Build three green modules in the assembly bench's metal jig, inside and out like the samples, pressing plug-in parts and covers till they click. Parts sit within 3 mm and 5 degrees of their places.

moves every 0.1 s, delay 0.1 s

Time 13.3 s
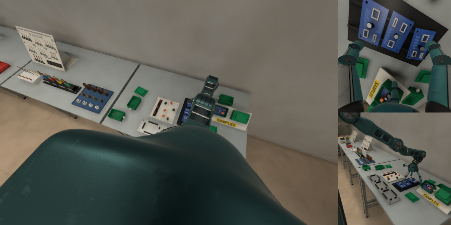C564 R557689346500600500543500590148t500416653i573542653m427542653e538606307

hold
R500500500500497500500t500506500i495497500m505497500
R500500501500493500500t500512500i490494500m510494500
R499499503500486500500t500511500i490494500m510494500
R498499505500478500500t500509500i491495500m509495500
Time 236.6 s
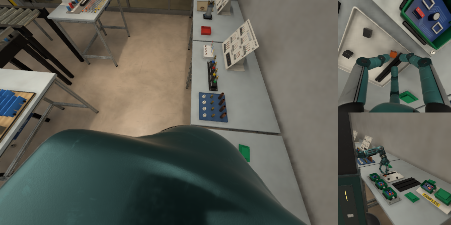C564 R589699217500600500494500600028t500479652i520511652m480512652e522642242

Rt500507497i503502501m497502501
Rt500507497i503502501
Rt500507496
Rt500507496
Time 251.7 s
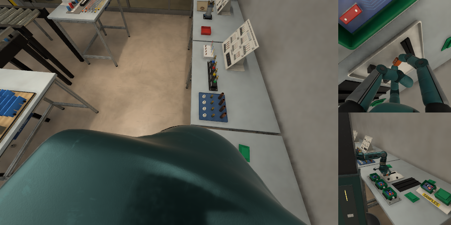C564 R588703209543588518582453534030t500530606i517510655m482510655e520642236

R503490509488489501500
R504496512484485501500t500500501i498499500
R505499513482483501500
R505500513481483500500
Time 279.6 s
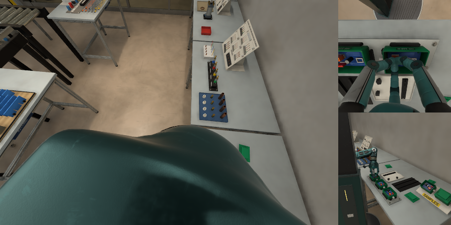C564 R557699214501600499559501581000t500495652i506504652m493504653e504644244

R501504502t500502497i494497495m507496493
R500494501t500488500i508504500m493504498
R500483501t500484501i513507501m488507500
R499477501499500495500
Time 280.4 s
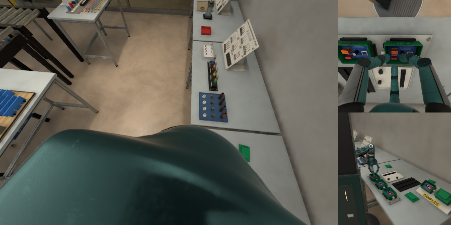C564 R556690215512599497558496581027t500478653i519511652m482511652e498643246

hold
hold
hold
R499500500
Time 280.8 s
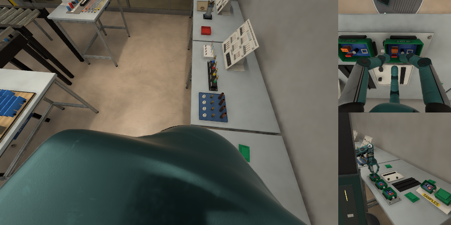C564 R556690215515599496558494581027t500478653i519511652m481511653e495643246

B494500492
B483500478
B471501460
B461502446
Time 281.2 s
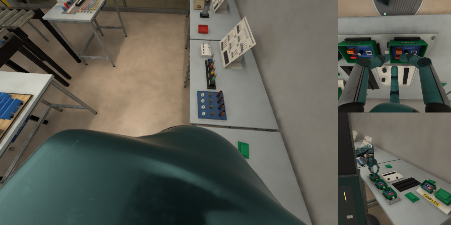C565 R556689214515599496558495581027t500478653i519511652m481511653e494643246

B453503435
B447503430
R499500499 B445504427
B447503429
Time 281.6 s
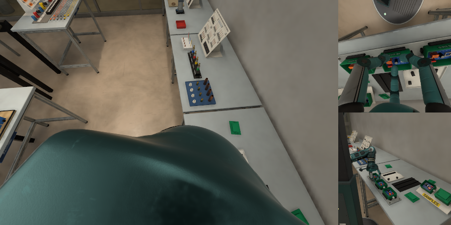C564 R556690215515599497558494581027t500478653i519511652m481511653e495643250

B452503435
B459502445
B469502457
B480501474
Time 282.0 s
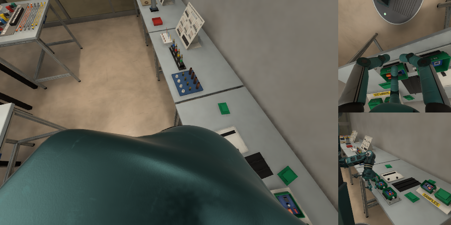C564 R557690215515599497558494581027t500478653i519511652m481511653e496643249

R501500503499500500500 B492501490
R501500504
hold
hold
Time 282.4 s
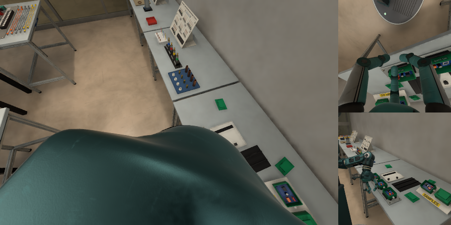C564 R556689215515599496558494581027t500478653i519511652m481511653e495643246

hold
hold
hold
hold
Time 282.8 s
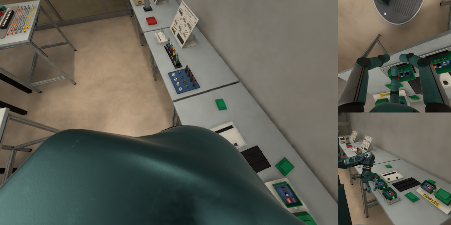C564 R556690215515599496558494581027t500478653i519511652m481511653e495643247

hold
R504500506500498499500
R508501512500496498500
R516502525500492496500
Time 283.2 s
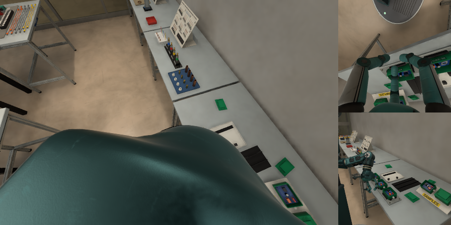C564 R557690216516599496557494582027t500478653i519511652m481511653e495643246

R524503537500488495500
R531504547501485496500
R534505551501484496500
R536505552502483497500
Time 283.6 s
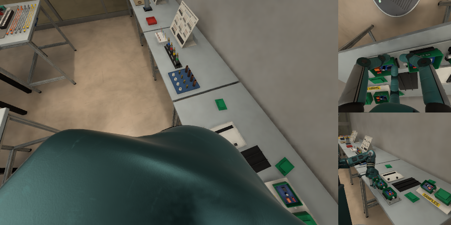C564 R568691232522598500541491591027t500478653i519511652m481511653e497643243

R536505551502483498500
R536505551502483499500
R535505552501483499500
R535505552502484498500
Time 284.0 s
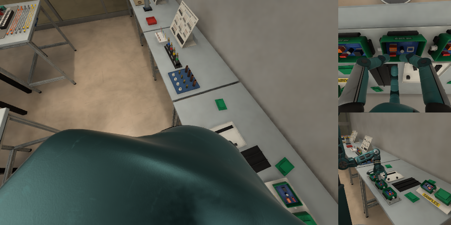C564 R583693254523597506518489598027t500478653i519511652m481511653e509644244

R534506551502484498500
R532509546502485498500
R528511541503486498500
R519509529502490498500
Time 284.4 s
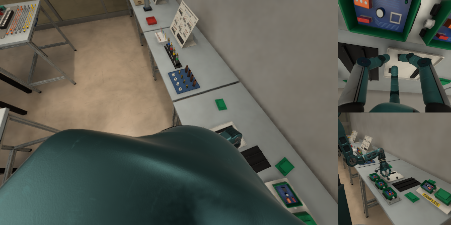C564 R596697274523596513496488599027t500478653i519511652m481511653e523642252

R511506517501494499500
R505503507501498499500
hold
hold
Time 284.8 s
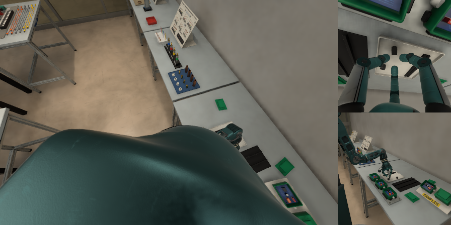C564 R601699281523596517488486598027t500478653i519511652m481511653e528640256

hold
hold
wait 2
R500503499
R500508499
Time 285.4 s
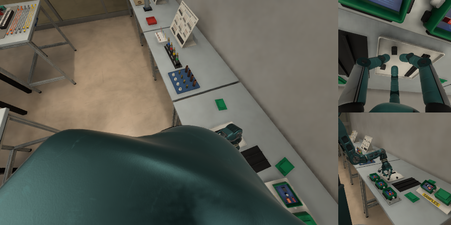C564 R601699281524596517488486598027t500478653i519511652m481511653e528640256

R499513499
R499515499500499500500
R499512499
R500506500
